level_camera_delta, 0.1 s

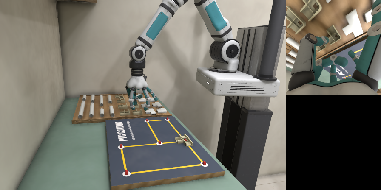R -22 323 913, 0 100 -1, 23 -1 -97, 69, tips 0 -33 146, 111 -36 130, 34 47 146, -22 30 146, 20 6 93. Base. Camera 387, 1 28 96, 100 -3 0

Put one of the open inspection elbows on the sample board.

R496511503501498501499i501500499m500500500r500501499l500500500 B500500500
